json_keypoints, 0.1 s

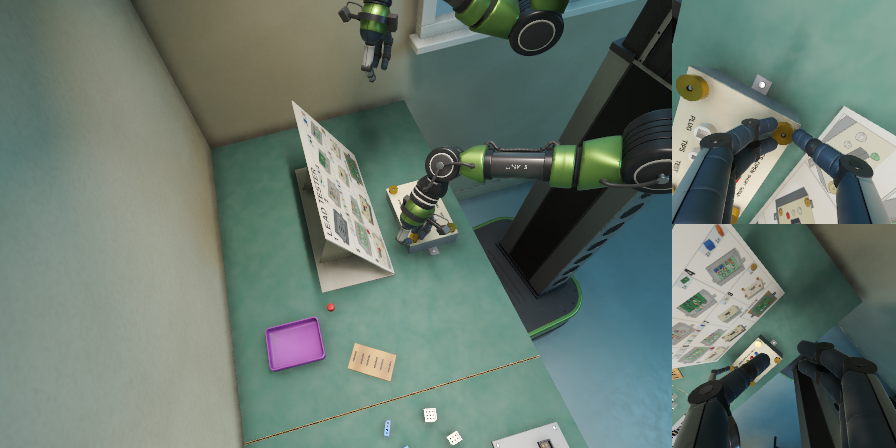R 393 -332 347, 0 0 -100, -74 -68 0, 29, tips 0 -24 145, 12 23 146, -12 23 147. L 431 -33 65, 0 0 -100, 96 28 0, 15, tips 0 17 145, 12 -15 146, -12 -13 146. Base. Camera 724 365 926, -13 -51 -85, -92 38 -9
{"right": {"points": [392.9, -331.8, 467.1, 410.8, -314.8, 347.1, 374.3, -348.3, 347.2], "thumb": [0.0, -23.9, 145.4], "index": [11.5, 22.7, 146.5], "middle": [-11.5, 22.6, 146.6]}, "left": {"points": [430.7, -33.8, 184.8, 447.2, -28.4, 64.8, 414.1, -38.2, 64.8], "thumb": [0.0, 17.3, 144.7], "index": [11.5, -15.3, 146.0], "middle": [-11.5, -13.4, 145.6]}, "base": [0.0, 0.0, 0.000]}

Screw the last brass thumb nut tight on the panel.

{"right": {"points": [392.9, -331.6, 467.2, 410.8, -314.8, 347.1, 374.4, -348.2, 347.2], "thumb": [0.0, -24.3, 145.9], "index": [11.5, 22.6, 147.0], "middle": [-11.5, 22.3, 146.5]}, "left": {"points": [430.7, -33.4, 185.1, 440.3, -30.4, 65.1, 420.5, -35.7, 65.1], "thumb": [0.0, -0.4, 137.0], "index": [11.5, -2.8, 141.1], "middle": [-11.5, -1.3, 140.8]}, "base": [-0.1, 0.0, 0.000]}
